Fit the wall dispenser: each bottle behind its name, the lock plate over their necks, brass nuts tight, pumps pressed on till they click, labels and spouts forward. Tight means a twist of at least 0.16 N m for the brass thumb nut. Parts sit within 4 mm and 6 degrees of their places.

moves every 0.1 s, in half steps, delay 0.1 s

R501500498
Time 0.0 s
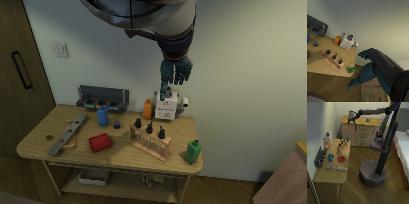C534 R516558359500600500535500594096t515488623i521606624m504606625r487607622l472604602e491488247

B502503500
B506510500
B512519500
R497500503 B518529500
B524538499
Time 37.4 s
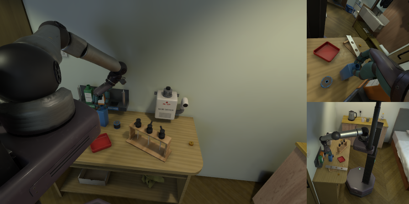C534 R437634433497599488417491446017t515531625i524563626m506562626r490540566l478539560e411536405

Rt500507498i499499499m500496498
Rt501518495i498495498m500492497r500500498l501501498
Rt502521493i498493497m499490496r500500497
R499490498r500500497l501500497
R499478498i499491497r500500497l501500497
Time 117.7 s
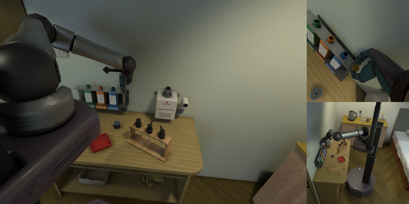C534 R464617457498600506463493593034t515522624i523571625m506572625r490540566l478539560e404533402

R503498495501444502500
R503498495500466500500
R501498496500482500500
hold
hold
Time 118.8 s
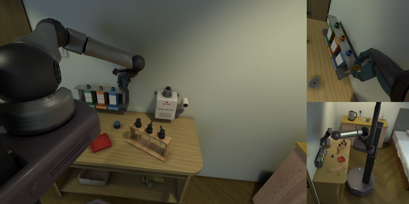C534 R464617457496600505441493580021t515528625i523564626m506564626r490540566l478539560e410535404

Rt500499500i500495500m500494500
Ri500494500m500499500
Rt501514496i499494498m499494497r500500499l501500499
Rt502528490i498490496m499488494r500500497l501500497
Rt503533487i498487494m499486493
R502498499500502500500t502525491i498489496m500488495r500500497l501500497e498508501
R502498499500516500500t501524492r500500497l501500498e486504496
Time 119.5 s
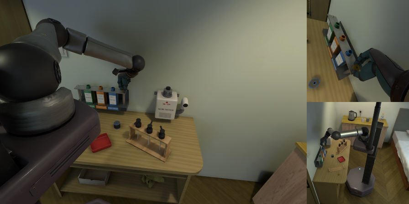C534 R464617457496600505441493580016t516530624i524561625m506562625r490540563l479539557e410535404

R502498499500530500500i498489496l500500498
R502498499500542500500r500500497l500500498
R502498499500548500500t502528489i498488495m499486493l500500498
R502498499502550499500t504531487i498487495m498484492r500501497l500501498
R504498499502550499500t506534485i498486494m498483491l500501498e456484478
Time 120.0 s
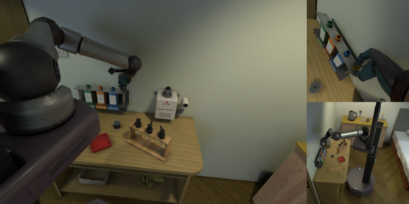C534 R463617457497600506463494593016t512530624i524559624m507563626r490540559l479540553e404532402

R504498501502552499500i498487495m499482491l500501498
R504498501500552500500t509534485r500501499
R504496501500552500500m499481491l500501499e454484474
R504496501500552500500t512533485r499501499
R506496500502552499500
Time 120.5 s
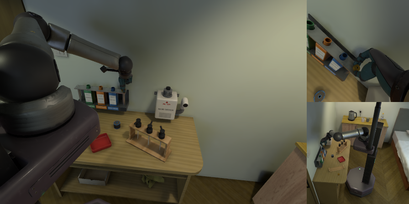C534 R463617457499600506496494600014t508531623i525557624m507563626r490541557l478541551e395529397

R506496500502554499500t515533485m498480490r500501499
R506496500502554499500t517533486r500502499e467476475
R508496500499554498500t519533486
R508496500499554498500t521533485
R510496499499554498500
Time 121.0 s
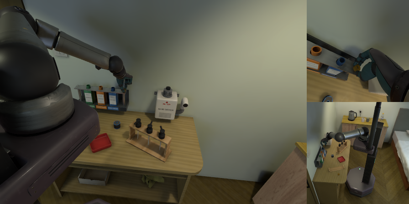C534 R463617457501600506530494595011t503533622i525555623m506563625r490543556l478542551e389524392

R512496498499554498500t525533485m499479490e496454489
R511496496499556498500e510440493
R513498496499556498500t528533485m498478489e532422501
R513496496501554497500
R513494496501540497500m496476487
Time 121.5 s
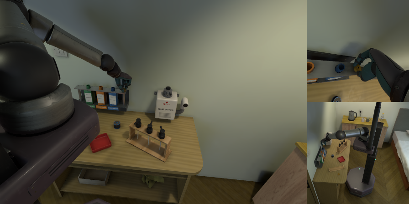C534 R463618458503600505560494580008t499535621i524551622m510564626r490543556l478542551e391513391

hold
hold
hold
Rt531531486i497495498m503479489
hold
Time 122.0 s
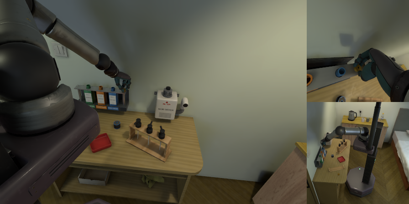C534 R463618458505600505567493574008t499535621i525554623m505562625r490543556l478542551e394509392

Rt520525491i497492496m500485492
Rt504510497i498491496m494496498
Rt491501498i499493497m493507502
Rt492498498i499495497m496510503
Rt495496498i499497497m497510502
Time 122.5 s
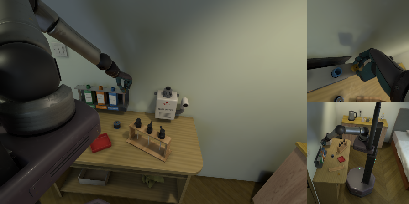C534 R465617457505600505569493573011t500534621i526559625m504561624r490543556l478542551e396507392

Rt506487502i500509500m501511501r500498504l500499501
Rt512489503i501512501m503505500r500499503l501498505
Rt513493503i499513501r500498507l500499504
Rt509498502i498506501m502500500r500500504l500499503
Rt505500501r500500504l500500502
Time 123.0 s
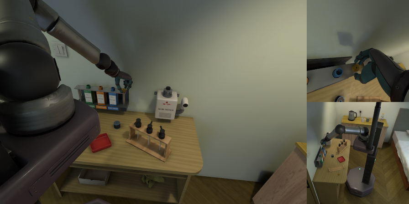C534 R464617457505600505569493573034t510522623i525571624m505571625r490541561l478540555e396506392

Rt503500501i499499501m501500500r500500502
Rt502500500r500500502l501500502
Rr500500502
Rl500500502
Rr500499501l500500502
Rr500499501
hold
R503500497500498500500
R503500495500488500500
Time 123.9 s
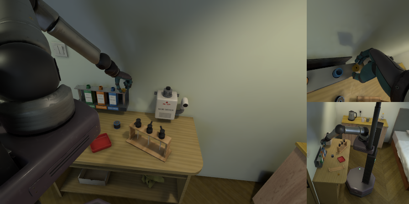C534 R464617457505600505568493573034t514522624i524571626m506571625r490540566l478539559e396506392

R503500495500472500500
R501500496500450500500
R499496498501434502500e455614497
R498496501503422501500
R500494500503418501500
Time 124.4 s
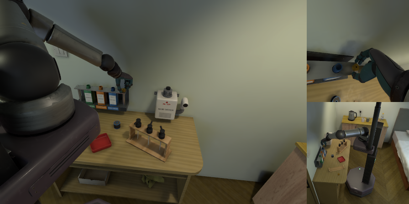C534 R464618457503600505547494588034t515522624i524571626m506571625r490540566l478539559e388524391

R500496500502416499500e535562531
R501496497502416499500
R501498497503416501500e563542541
R501498497503416501500
R503500495501416502500
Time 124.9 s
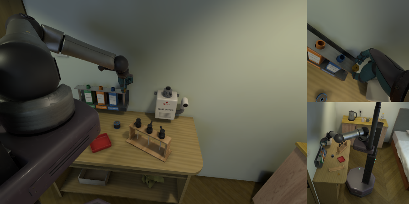C534 R464617457500600506485494599034t515522624i524571626m506571625r490540566l478539559e397534398

R501496496501418502500
R503498495501430502500e563526529
R503498495501444502500
R501498496501464502500
hold
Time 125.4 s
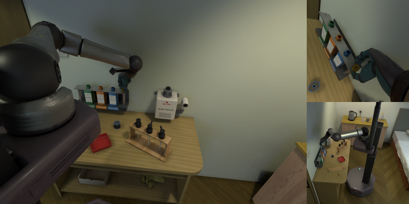C534 R464617457496600506443493582034t515522624i524571626m506571625r490540566l478539560e408538403

R501498497
hold
hold
hold
Rt500504500i500494500m500495500
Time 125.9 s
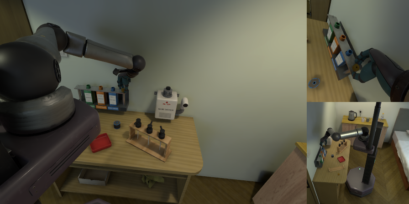C534 R464617457496600506440493580034t515522624i524571626m506571625r490540566l478539559e409538404

hold
Rt500504500i500494500m500495500
Rt500504500i500494500m500495500
Ri500494500m500495500
Rt500504500i500494500m500495500
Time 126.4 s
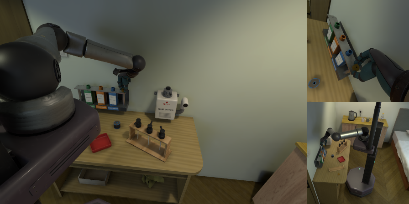C534 R464617457496600506441493580020t515527624i524562626m506563626r490540566l478539560e409538404

Rt500499500i500499499m500495500
Rt501512497i499493497m500494497r500500499l501500499
Rt503526491i497487495m499489494r500500497l501500497
Rt503528490i497486495m499489494
R501498497500508500500t502524492i498487496r500500497
R501498497500524500500t502524491i498486495r500500497l500500498
R502498499500538500500t502525491m500488495l500500498e465490490
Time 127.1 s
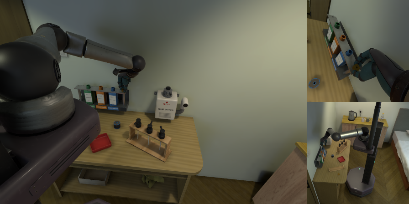C534 R464617457496600505444493582017t515529624i524560625m506561625r490540562l479540556e408538403

R501498497500546500500t502526491r500500497l500501498
R502498499500548500500r500500497l501501498
R504498499500550500500t505529489i497486495m499485493l500501498
R504498499500552500500t507532486i497485494m499484491r500501497l500501498e453488477
R504498499501552497500t509534486i497485494m499483491l500500498
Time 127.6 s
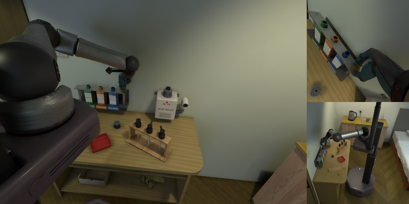C534 R463617457497600506470493595016t511529624i524558625m506562626r490540559l479541553e400535400

R506498498501552497500m499482491l500501498
R506496500501552497500t512533486r499501499
R506496500500552500500
R508496500500552500500t515533486r500502499e461478474
R508496500500544500500t517533486e468484478
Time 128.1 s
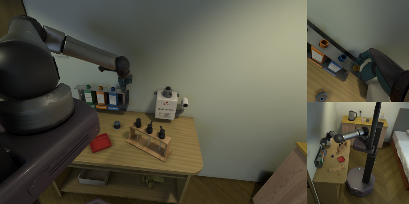C534 R463617457500600507507493600013t505531623i524556624m506562625r490542556l478542551e392531395

R508496498501530497500t519533486i497488495
R510496497t521533485
hold
Rt523533485m499481490
hold
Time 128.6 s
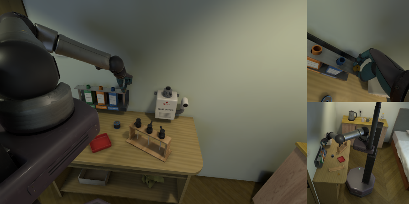C534 R463617457501600507518493598012t505532622i525555624m507562625r490543556l478542551e389530393

Rt524533485i496488495
Rt513517495i497494497m499490495
Rt499500500i499500500m499500500
Rt500498500i500502500m499502500
Rt501496500i500504500m500504500
Rt505491500i502514500m500510499r500499502l500499501
Rt509490501i500518501m500509500r500497503l501497503
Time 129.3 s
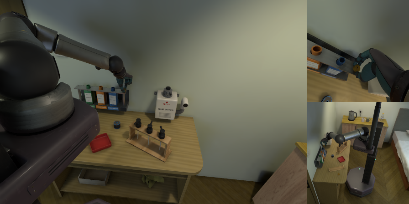C534 R464617457502600507519493598023t505527623i526561624m507568625r490543556l478542551e389530393

Rt508495501i498515500m500504500r500498506l500499504
Rt506499501i498505500m500499500r500499504l500499503
Ri498499500l500501504
Rt502501501i499497501r500500502l501499504
Rl501499504
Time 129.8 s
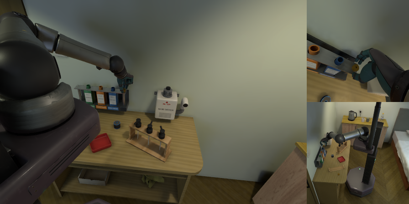C534 R464617457502600507520493598036t514521624i524572625m507572625r490540562l478540557e389530393

Rr500500502
Rr500500502
Rr500500502
Rr500500502
R501498497500494500500
R501498497500482500500
R501498497500466500500
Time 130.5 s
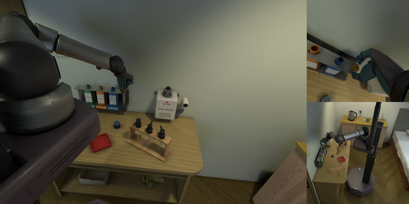C534 R464617457502600507517493598035t515522625i523571626m507571625r491540566l479539559e390530393

R501500497500448500500
R501500497501436502500e550530533
R501500497501428502500
R501498497501426502500
R501498496500424500500
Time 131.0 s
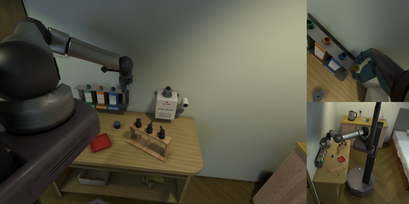C534 R464617457498600507470493595035t515522625i523571626m507571625r491540566l479539559e399535399

R501498496500430500500e559522528
R503498495500442500500
R503498495501460502500
R501496497
hold
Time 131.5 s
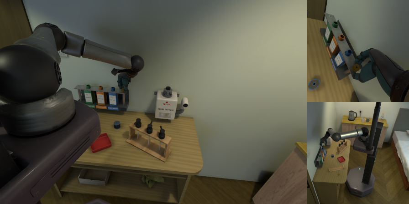C534 R464617457496600506441493581035t515522625i523571626m507571625r491540566l479539559e408538404

hold
hold
Rt500506500i500494500m500496500
hold
Rt500506500i500494500m500496501
Rt500505500i500494500m500496500
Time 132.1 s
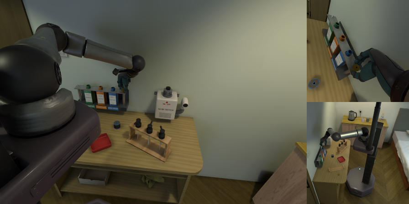C534 R464617457496600506441493580026t515526625i523566626m507568625r491540566l479539559e409538404

Rt500500499i500494500m500495500
Ri500494500m500494500
Ri500499499m500495500
Ri500500499m500495500
Rt501508499i499494499m500497499
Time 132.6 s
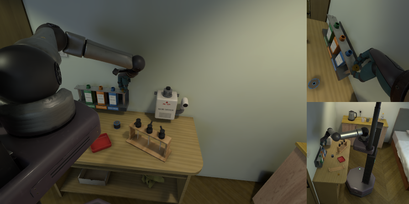C534 R464617457496600506441493580021t515526624i524562625m507561626r491540566l479539559e409538404

Rt502520495i498488497m499492496r499500497l500500498
R503498497500502500500t503526492i498485495m499489494
R501498497500514500500t502524492r500500497l501500497
R501498497500530500500t502525491i497485494m499487494r500500497l501501497
R501498497500542500500t502527490i497484494
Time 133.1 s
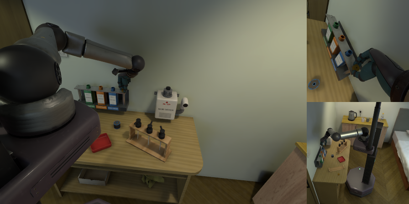C534 R464617457496600506446493584017t515529624i524559626m506561625r490540562l479539556e407538403

R501498497500548500500t503529489m499486493r500500497l500500498
R504498499500550500500t505532487i497483493m500484492r500501497l500500498e454486479
R504498499500550500500t506534486i496483493m499482491l500500498
R504498499500550500500t508534485r500501497l500501498
R504498499500552500500l500501498
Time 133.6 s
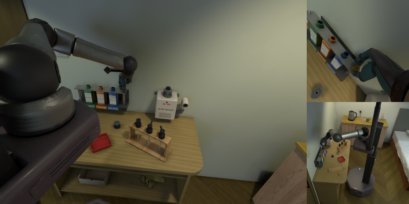C534 R464617457498600506480493598013t510530623i526557625m503559625r490541558l479540553e399534399

R504498499500552500500t510533486i494484493m501484492r500501498e456488474
R504496499501552497500
R504496499501552497500t513532487i494483493r499501499l500501499
R506496498501552497500
R508496500499552498500t517533486m501482491r500501499
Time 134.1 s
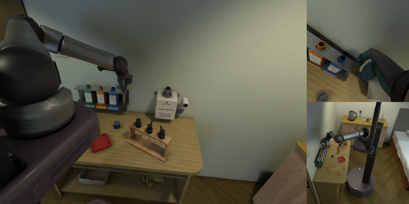C534 R463617457500600507514493599012t504531622i523555625m504561625r490542556l478542551e391531394

R510496497499552498500t520533486i497485493e472472477
R511496496499554498500e477470480
R511498496499554498500t524533485e485464484
R510498497499554498500e494450487
R511498495499554498500t526533485i495487493m498480489e508436493
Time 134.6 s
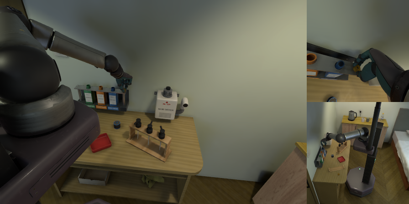C534 R463617458502600506543494590009t501533621i525552624m507562626r490543555l478542551e387525390

R513498494499556498500e530416501
R513496494499554498500e555398510
R513494496501540497500i495487493m506482491e555410510
R513492496e545440509
R513492496i494487493m505480490e529466506
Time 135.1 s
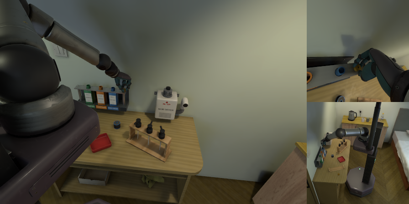C534 R463618457504600505567493574003t499537620i527549622m504563626r490543555l478542551e392511391

Rt529527488i493486492m502477488e521478506
hold
hold
Rt521522493i495489494m504481491
Rt510508499i499497498m503493497
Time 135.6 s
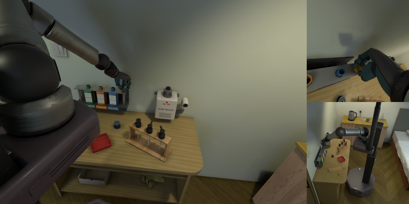C534 R463618458504600506567493574004t497536620i524549623m502563626r490543555l478542551e392511391

Rt502499500i501502500m500501500
Rt502497500i502504500m499502499
Rt502495501i502506501m499504500
Rt511486503i502520502m501512499r500500503l500498504
Rt515486504i499524502m503512500r500499504l500499503
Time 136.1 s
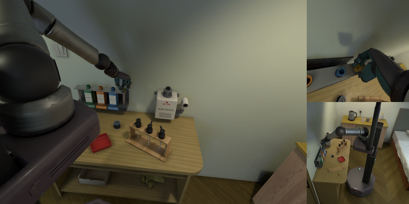C534 R464617458505600505569493572019t500530621i527557624m502569626r490543556l478541552e394509391

Rt515490503i497522501m503504500r500498507l501498506
Rt509498502i497507501m503497500r500499503
Rt504501501i498498501r500500502l500500503
Rr500500502l500500502
hold
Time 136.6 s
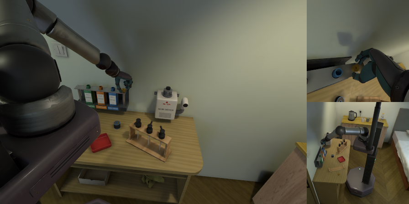C534 R465617457505600505569493572036t514522624i524572625m506572625r490541562l478540558e394509391

hold
Rr500500502l501500501
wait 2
R501500496498486501500r500499501
R501500496498470501500e446586489
R501500496500450500500
